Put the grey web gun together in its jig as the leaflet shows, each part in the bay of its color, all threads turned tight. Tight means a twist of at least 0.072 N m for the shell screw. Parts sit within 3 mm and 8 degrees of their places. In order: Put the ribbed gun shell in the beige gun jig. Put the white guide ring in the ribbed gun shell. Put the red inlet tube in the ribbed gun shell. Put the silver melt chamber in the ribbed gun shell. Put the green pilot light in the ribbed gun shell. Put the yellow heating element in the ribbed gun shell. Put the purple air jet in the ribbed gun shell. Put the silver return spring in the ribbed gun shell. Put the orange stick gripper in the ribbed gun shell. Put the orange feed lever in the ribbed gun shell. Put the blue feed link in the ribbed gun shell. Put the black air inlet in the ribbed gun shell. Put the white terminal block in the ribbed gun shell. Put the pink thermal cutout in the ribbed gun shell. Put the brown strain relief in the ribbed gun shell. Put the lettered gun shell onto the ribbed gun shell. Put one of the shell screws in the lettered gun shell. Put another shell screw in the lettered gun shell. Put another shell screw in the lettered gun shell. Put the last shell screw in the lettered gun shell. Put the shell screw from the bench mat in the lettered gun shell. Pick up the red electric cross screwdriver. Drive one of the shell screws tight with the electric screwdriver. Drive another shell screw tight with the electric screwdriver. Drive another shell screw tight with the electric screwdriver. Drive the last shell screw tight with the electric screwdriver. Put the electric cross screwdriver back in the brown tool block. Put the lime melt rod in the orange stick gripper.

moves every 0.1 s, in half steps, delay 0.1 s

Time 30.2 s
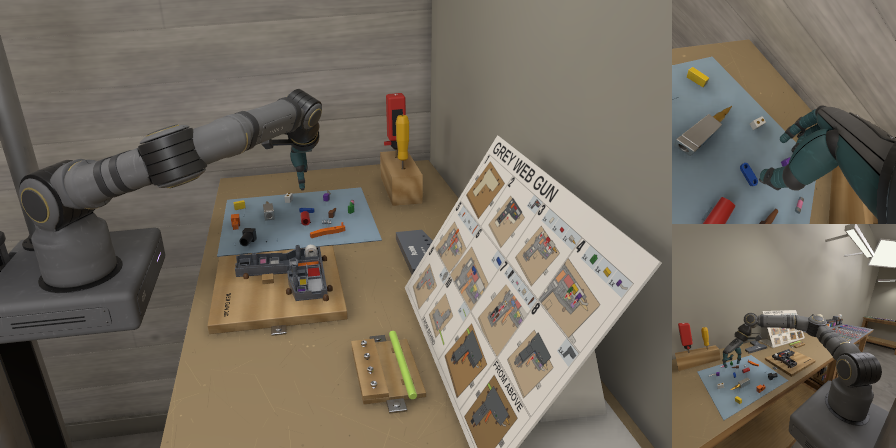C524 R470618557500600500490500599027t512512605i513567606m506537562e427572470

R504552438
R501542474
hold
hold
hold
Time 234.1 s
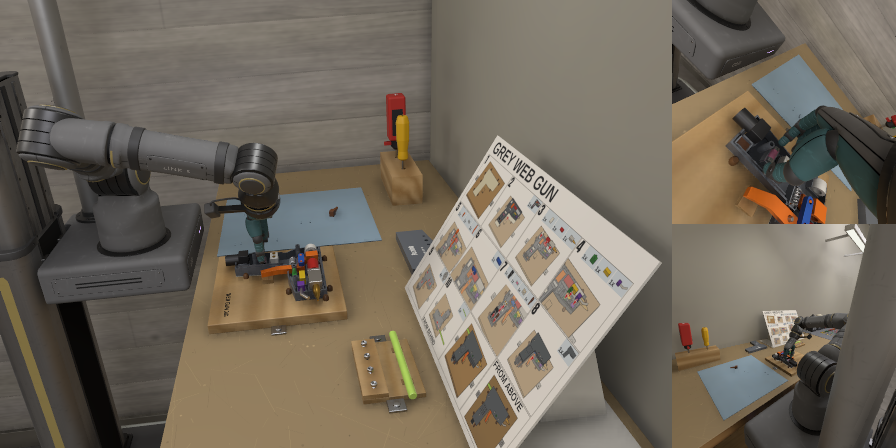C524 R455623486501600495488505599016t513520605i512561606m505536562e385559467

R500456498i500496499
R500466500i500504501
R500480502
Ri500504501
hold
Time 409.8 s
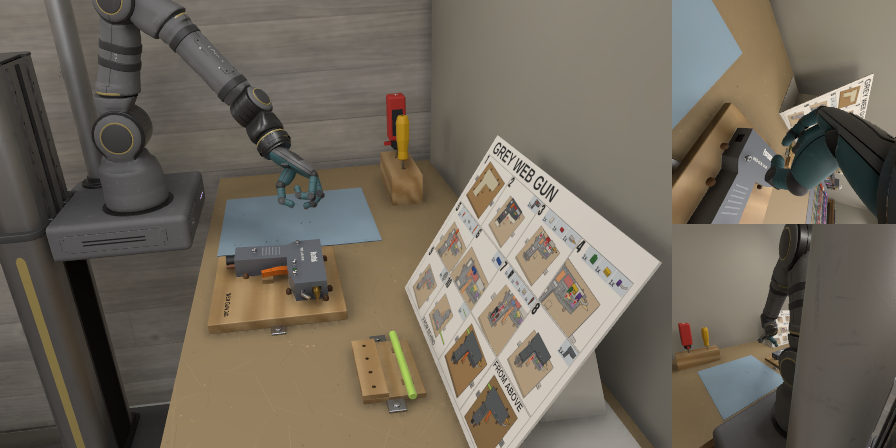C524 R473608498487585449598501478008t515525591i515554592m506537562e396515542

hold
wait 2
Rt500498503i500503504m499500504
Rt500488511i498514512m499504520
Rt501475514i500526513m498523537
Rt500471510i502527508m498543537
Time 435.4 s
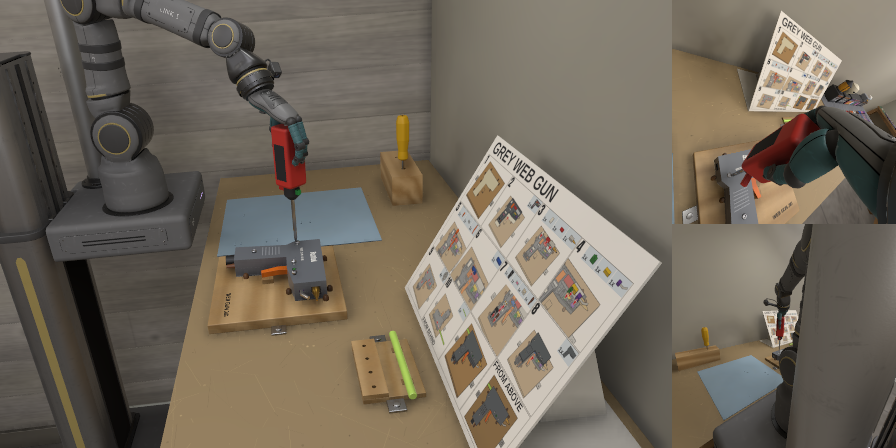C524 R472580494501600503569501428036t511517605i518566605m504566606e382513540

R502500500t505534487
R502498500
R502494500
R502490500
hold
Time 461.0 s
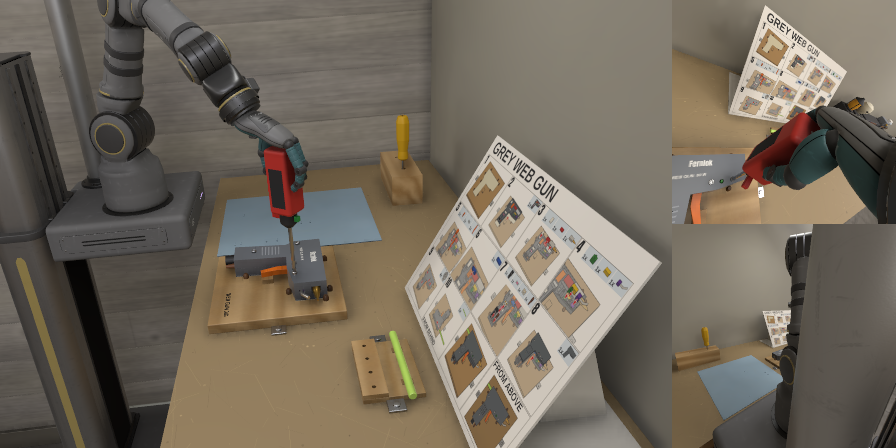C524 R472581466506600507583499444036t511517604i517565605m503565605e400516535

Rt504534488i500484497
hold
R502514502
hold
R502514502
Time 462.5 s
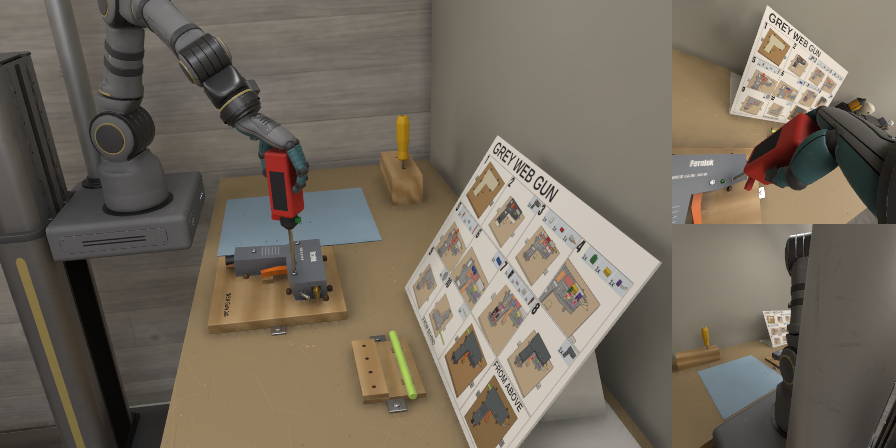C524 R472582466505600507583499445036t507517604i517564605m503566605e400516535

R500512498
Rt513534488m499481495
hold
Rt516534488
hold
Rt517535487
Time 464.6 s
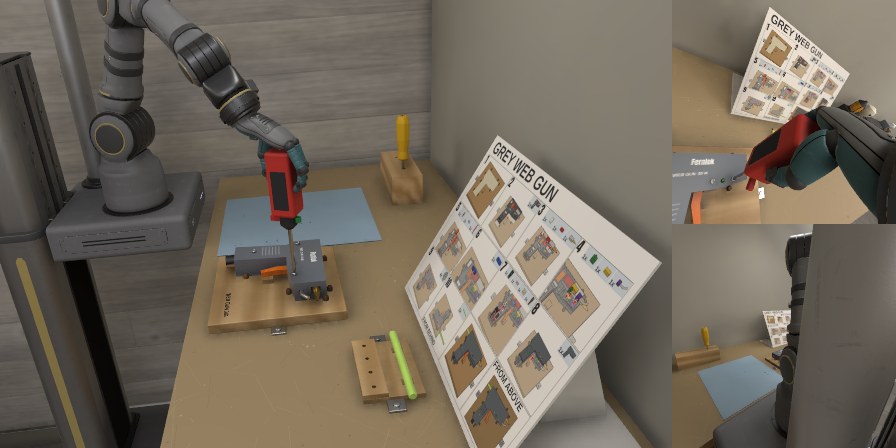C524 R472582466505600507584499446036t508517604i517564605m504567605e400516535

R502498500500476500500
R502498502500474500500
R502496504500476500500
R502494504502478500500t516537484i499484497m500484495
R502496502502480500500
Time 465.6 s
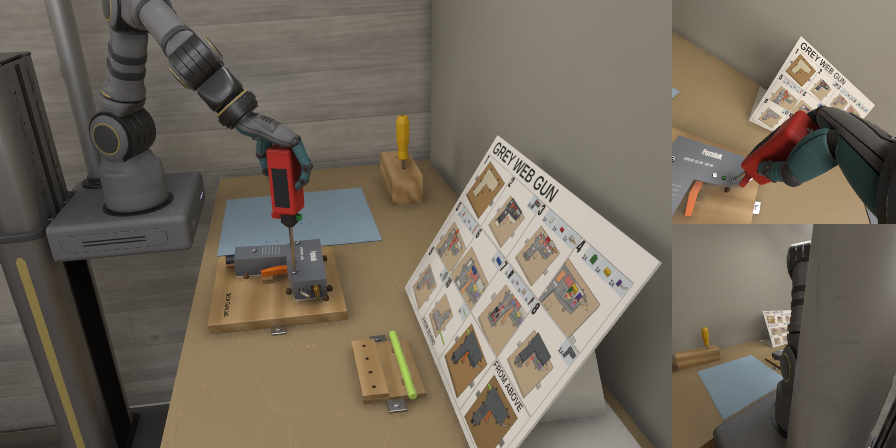C524 R472581466503600508597499475035t519517605i515565605m501564605e403518530

R500498500500488500500t505535486
R500498502500488500500
R500498502500488500500t502534486i501483496
R500496502502490502500
R500496500502492502500t500534487
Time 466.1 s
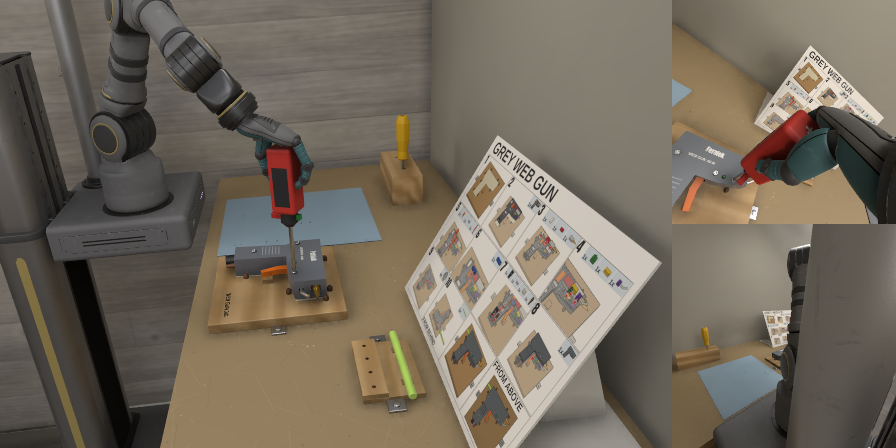C524 R472581466502600508599499486034t522517604i514565605m501563604e405519528

R500494500502494500500t498534487i502483497m502488497
R500492500500496500500
R500490502500500500500t497534487
R500492500500512500500
R500494498500528500500t496534486i501482496m501487496
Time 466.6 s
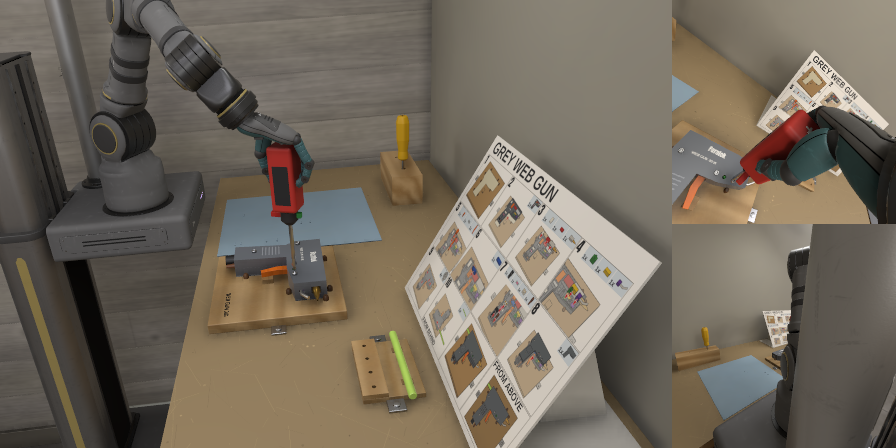C524 R472580466501600509600499491034t521517605i516566605m502563605e406519528

R500496498500540500500
R502498500500546500500t496534486
R502498500500550500500
R502498500500548500500t497534487
R502496500500534500500
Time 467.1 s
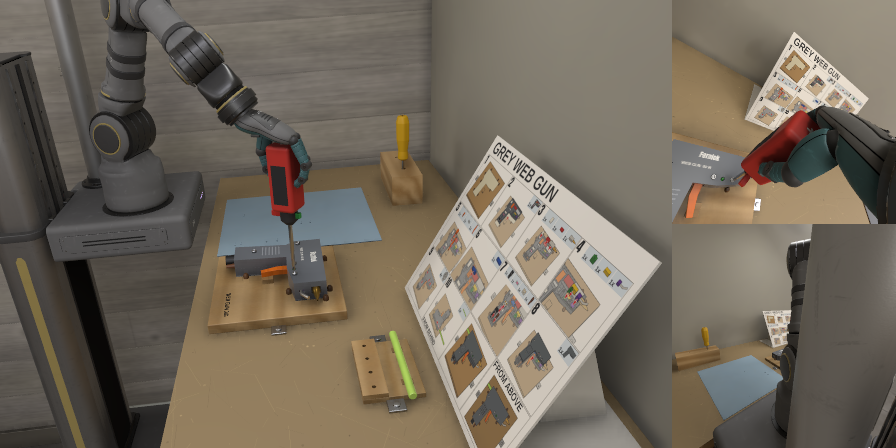C524 R472580466503600508595500469035t517517605i516565605m502564605e402517532

hold
Rt498534487m501485496
R500498500
hold
hold
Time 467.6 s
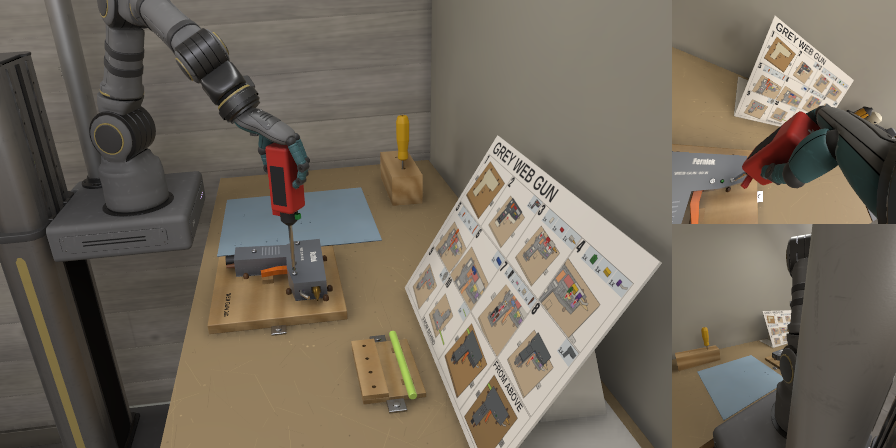C524 R472580466505600508587500451036t513517605i516565605m502565605e400516534

R502474506
R509452518500498500500
R522444553500492500500
R537454591500486500500
R549462619500482500500
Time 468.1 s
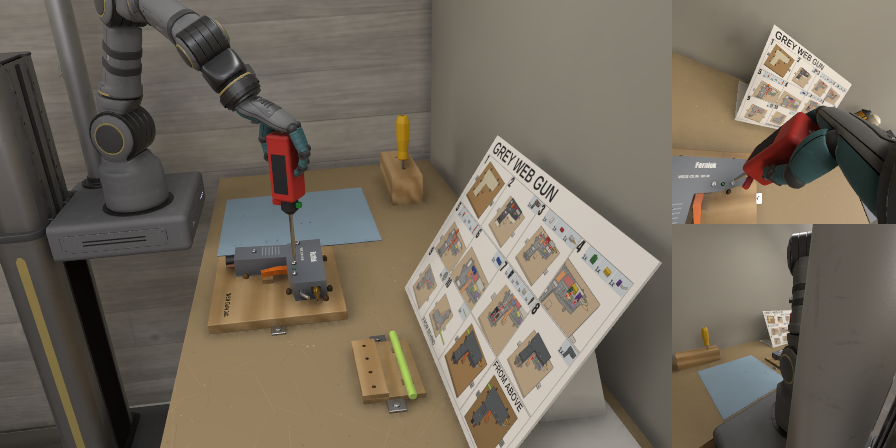C524 R473574469504600508588500453036t511517605i516565605m502565605e398516535

R554466633500480500500
R556468636502478500500
R556470638502478500500
R554472639502478500500
R552474641502478500500
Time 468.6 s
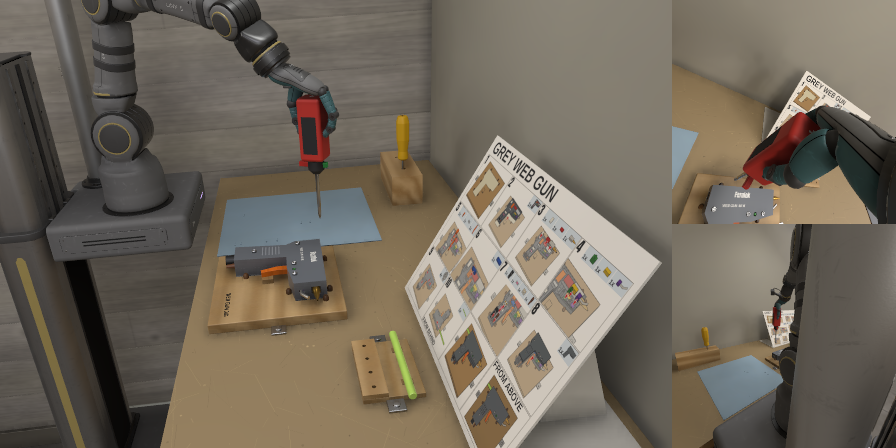C524 R484568495503600508594500466036t511517605i516565605m503565605e391514539

R550478641502478500500
R548484643502478500500
R544490645502478500500
R540494645500480500500
R536498645500480500500
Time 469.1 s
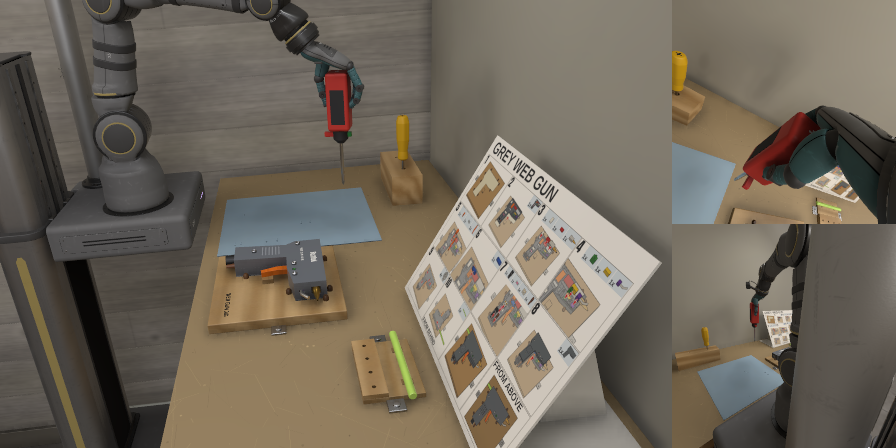C524 R495564525502600510598500481036t511517605i516565605m503565605e392514542

R536502645502480500500
R534506647502480500500
R532510647502480500500
R536514645502480500500
R544518641502482500500
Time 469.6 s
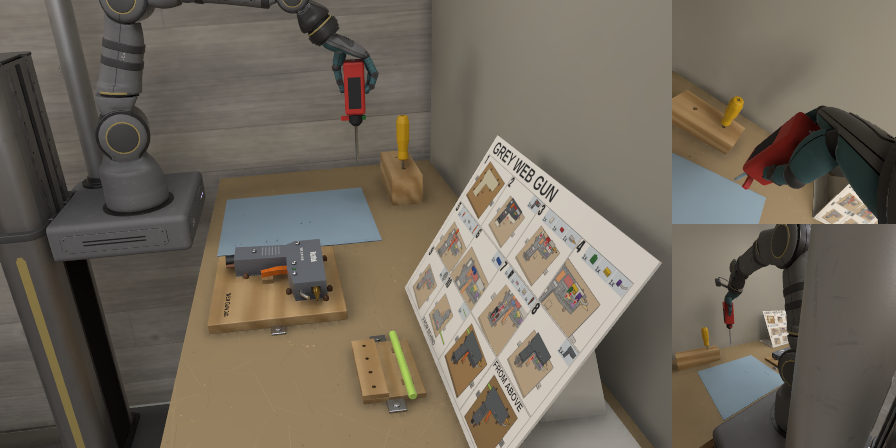C524 R503565556500599510600501495036t511517605i516565605m503565605e398515546

R558522634502484500500
R572526626502488498500e584546560
R585530616502490498500
R595530601500492498500
R588528578
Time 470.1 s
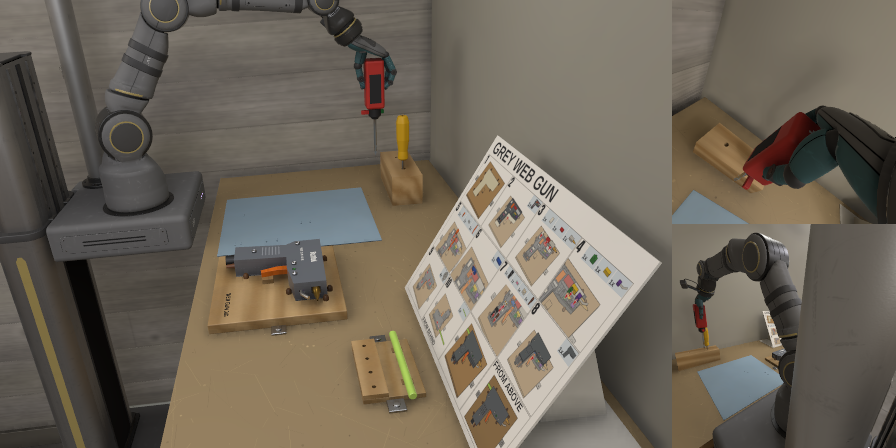C524 R515570584499599511600501506036t511517605i516565605m503565605e413523557

R576524554
R547514529
R524504511
hold
Rt503535486
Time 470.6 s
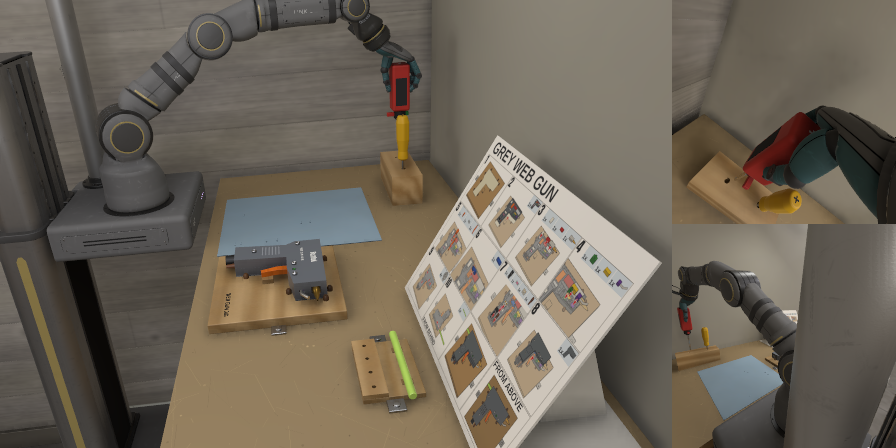C524 R529575596498599510600501508036t511517605i517565605m503565605e429537563

hold
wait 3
R498496496
hold
hold
R500496496
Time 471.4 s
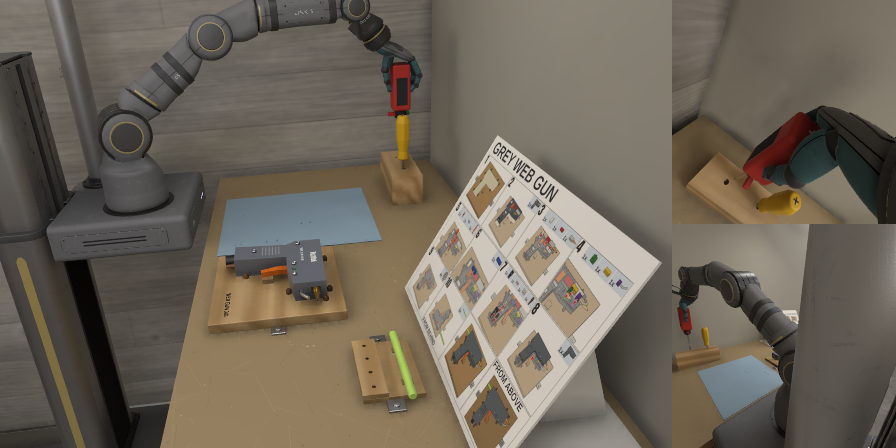C524 R529575596499599510600500508036t511517605i517565605m503566605e429538563

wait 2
R492502504502504500500
R486508510502508500500
R484516510502508500500
R488520506500506500500
R494526502
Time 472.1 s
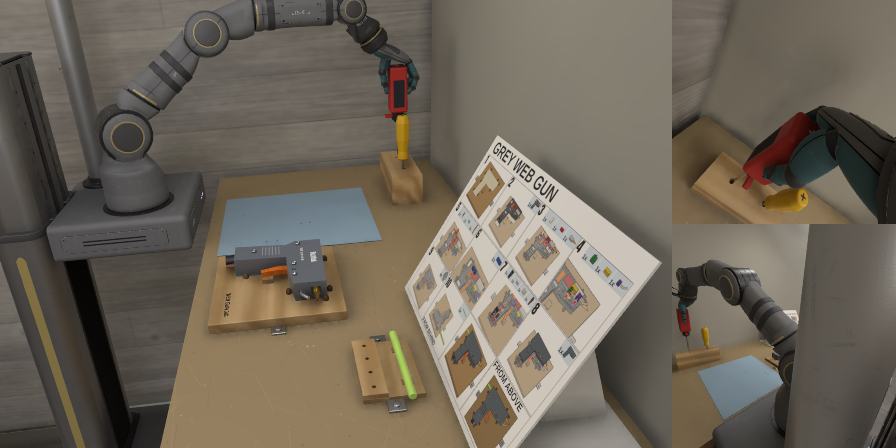C524 R527577597499599511600500505036t511517605i517565605m503566605e427536564

R498530500
R500542498
R500552498
R500556498
R500552498t504535486i500483497
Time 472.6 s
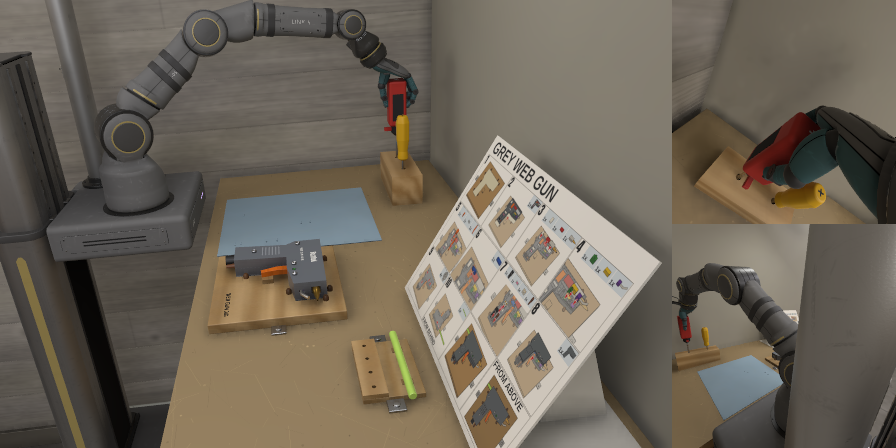C524 R527584597499599511600500504036t511517605i517565605m503566605e426536565

R498542498
R498530498
R498516498
hold
hold
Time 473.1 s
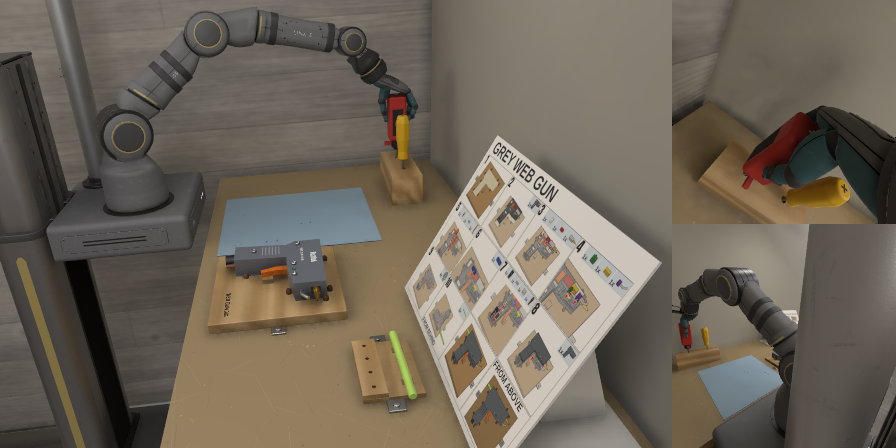C524 R527593598499599511600500504036t512517605i516565605m503565605e427536566

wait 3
R500500498t502519495i500491499m500492498
Rt499500500i500499500m500499500
Rt500499500i500501500m500501500
Rt500499500i500502500m500502500
Rt500499500i500502500m500502500
Rt500498500i500503500m500503500
Rt500490499i500509500m500508500
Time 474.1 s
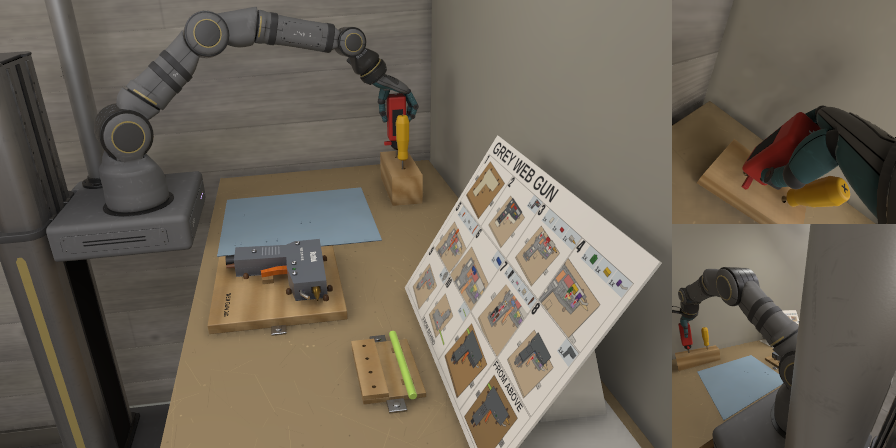C524 R527593597499599511600500504042t512513605i516568605m502568605e427536566

Rt501485499i501515500m501511500
Rt501486499m501508500
Rt501495500i501503500m501502500
Rt500501501i501497500m500498500
Rt500504501i500495500
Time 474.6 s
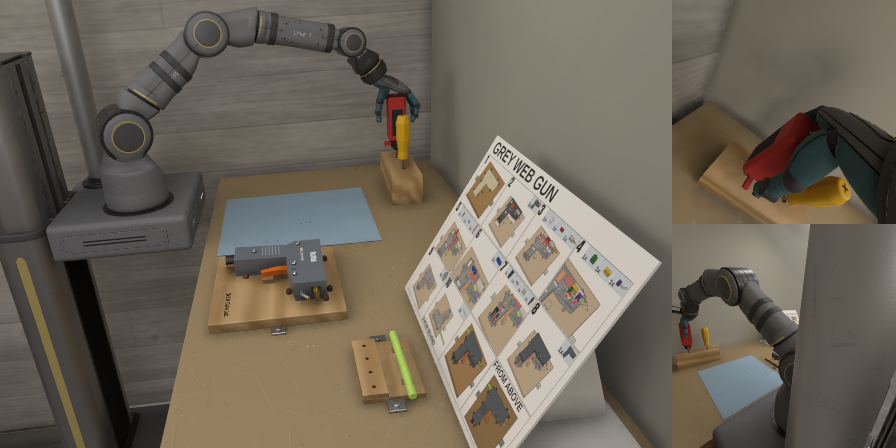C524 R527593597499599511600500504068t513499604i517582605m503578606e427536566

Rt500503500i500496500
hold
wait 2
R500476498
R500450498
R500422498
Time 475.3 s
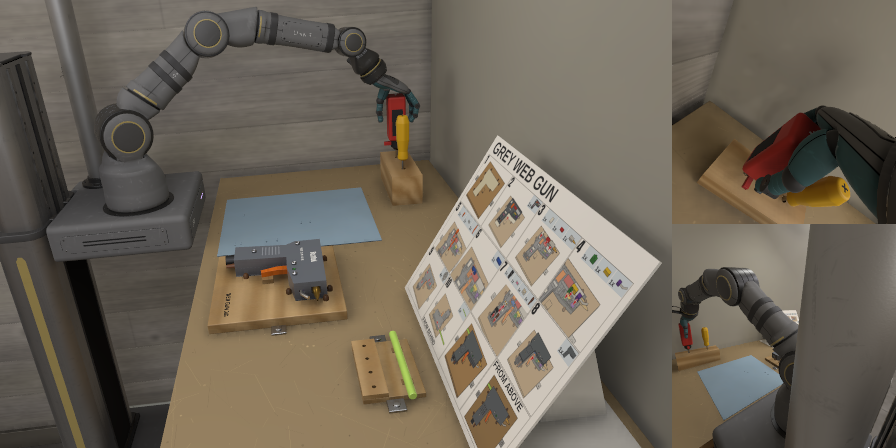C524 R527593597499599511600500504060t513503604i517576606m503576606e427536566

R500410498
R500414498
R500428498
R500456498
R500478498
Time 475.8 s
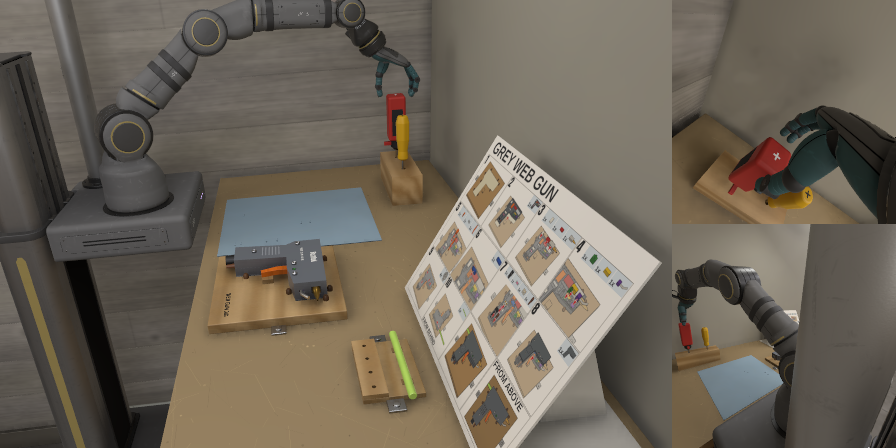C524 R527578597499599511600500504060t513503604i517576606m503576606e426535565

hold
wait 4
R502500498
hold
hold
hold
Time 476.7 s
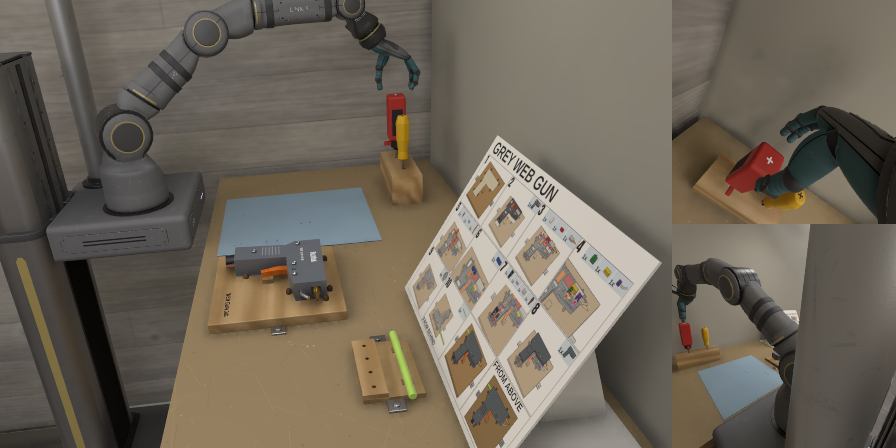C524 R527574597499599511600500504060t513503604i517576606m503576606e427536565

hold
Rt500498500i500502500m500495499
Rt500494500i498506500m500481492
Rt500490500i496510499m501465474
Rt500489499i496510498m502468462
Rt500492499
Ri499504499
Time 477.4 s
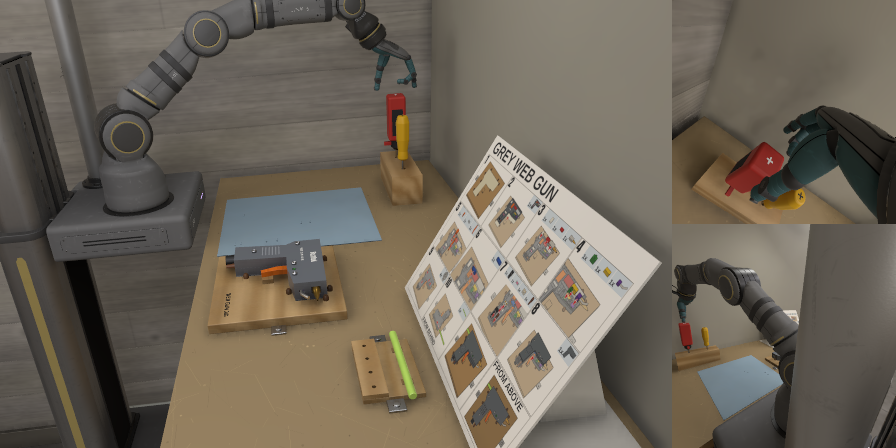C524 R527574597499599511600500504058t512493604i514585605m504542581e427536565

Rm501498494
Rm500500496
Rm500500497
B499495500
B498485500
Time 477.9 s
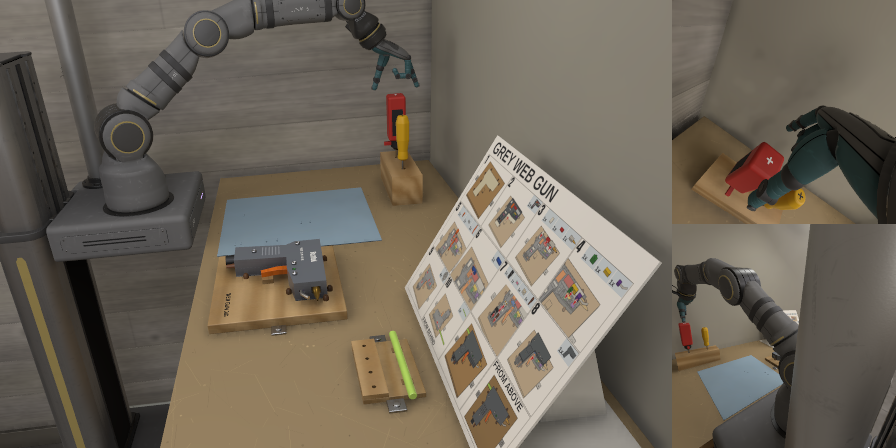C524 R527574597499599511600500504061t512490603i513590604m505537563e427536565

R500498496 B496474500
B495464500
B493455500
B492447500
B491441499
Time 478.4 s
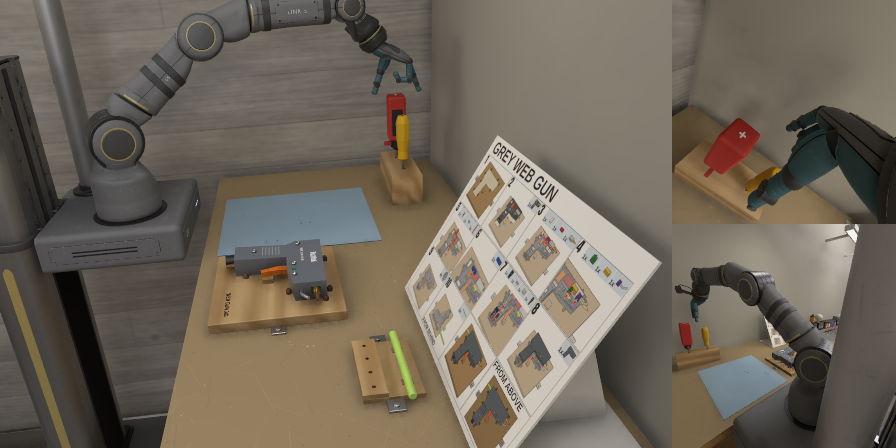C524 R527574583499599511600500504061t512490603i513589604m505537563e426536550

B490436499
B490433500
B490432500
B490433500
B490435500
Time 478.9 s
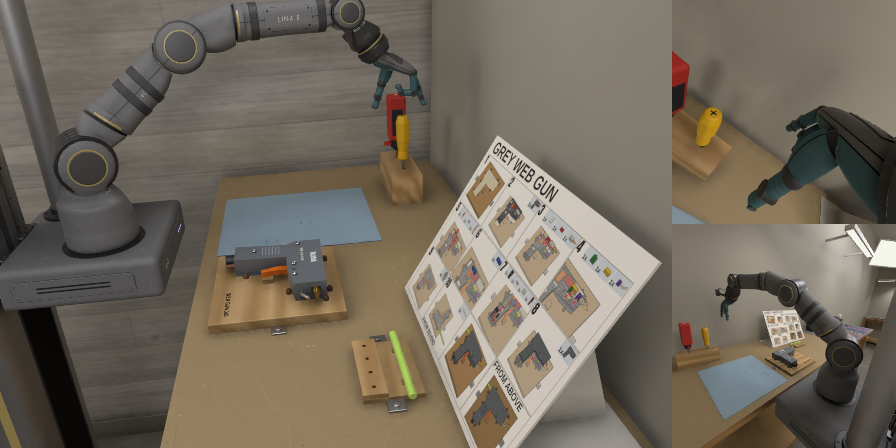C524 R525574548499599511600500504061t512490603i513589604m505537563e425536515

B491439500
B492445500
B493453500
B494462500
B496472499
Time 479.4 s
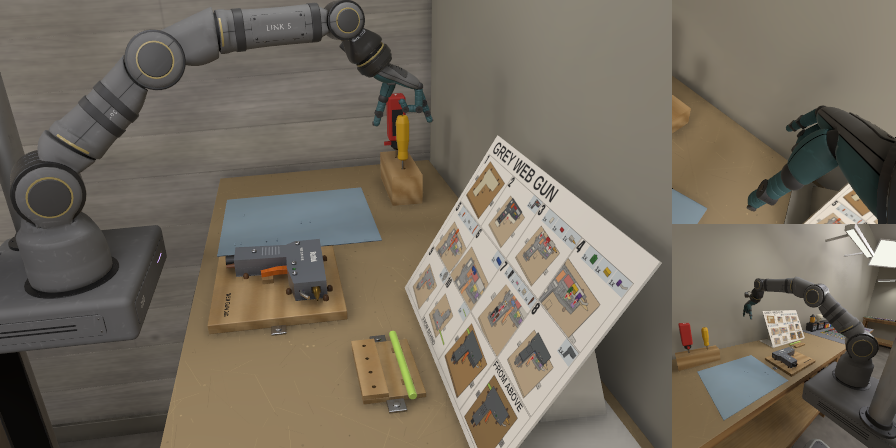C524 R524574517499599511600500504061t512490603i513589604m505537563e424536484

B497482499
hold
hold
hold
hold
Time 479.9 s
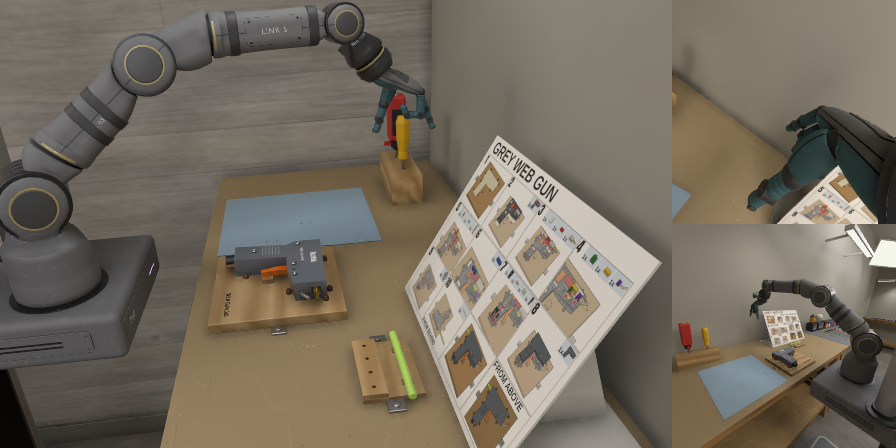C524 R523574508499599511600500504061t512490603i513589604m505537563e423536476

hold
hold
hold
R495510472t500507501i499497501
R492520442498498500500t500510498i499492501
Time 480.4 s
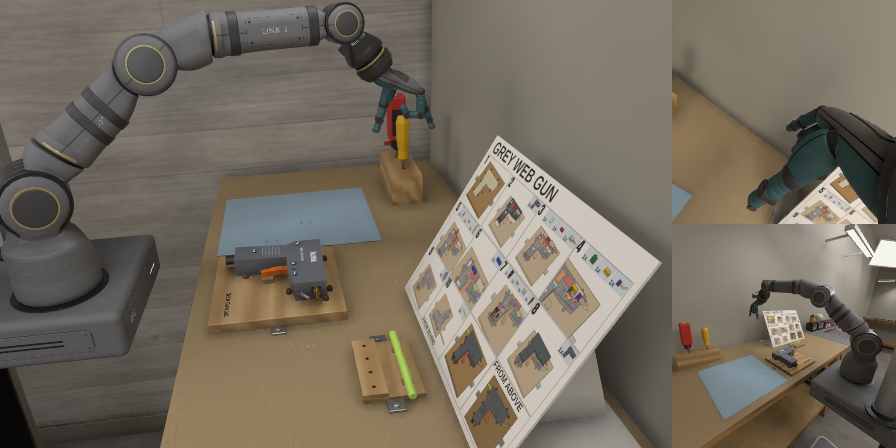C524 R523574508499599511600500504061t512490603i513589604m505537563e423536476

R485534404496498498500t500513494i499489497
R481544380494496498500t500513488i500489493
R478552367t500511489i500488487
R478558361494496498500t501511492i501490489
R478562363t501511497i501490494
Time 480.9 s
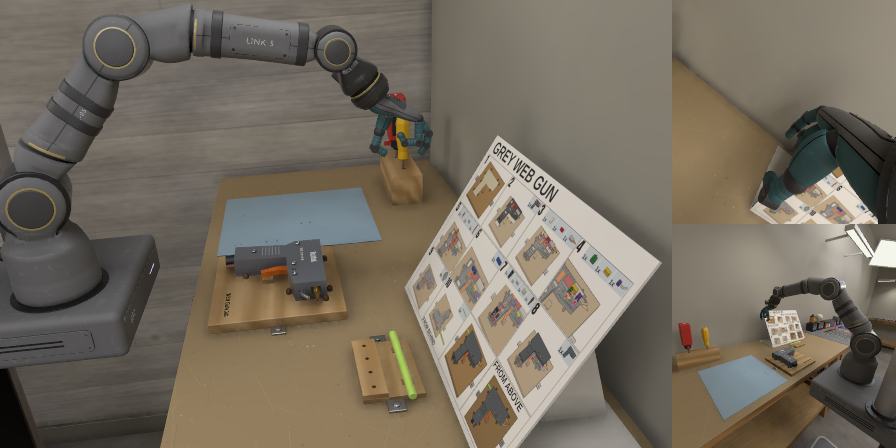C524 R520581490500600509600500505034t513508594i512573598m505537563e417528468

R478568365494496498500t501508498i501491498
R478572367494496498500i501489500
R480578370494496498500t501504500i501495500
R480582372496498498500t501505500i501495500
R481586376496498498500t500500499i501496498m500500499
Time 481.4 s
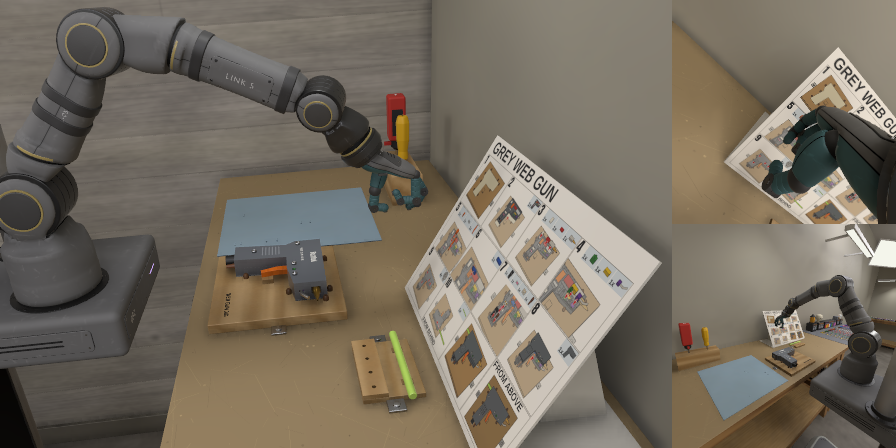C524 R515597459502600504600498508015t514520591i514558592m505537563e415525457

R481590376496498498500t500498500i500498500m500500499
R481592380494496498500t500501500m500501500
R483590396m500500501
R486586416496498498500t500502499i500497499
R492578446t501508497i502490496m500500498
